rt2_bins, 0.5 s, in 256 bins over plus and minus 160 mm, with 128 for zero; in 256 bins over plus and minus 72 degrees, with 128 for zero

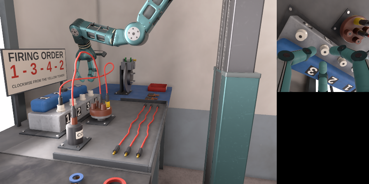R 526 -76 977, -6 7 -100, -12 99 8, 32, tips 0 -24 153, 21 12 152, -21 12 152. Base. Camera 98 814 1130, 19 -96 -22, -98 -19 2

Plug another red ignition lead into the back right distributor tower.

0 43 67 107 97 122 121 200 128 128 128 128 128 128 128 128 128 128 128 128
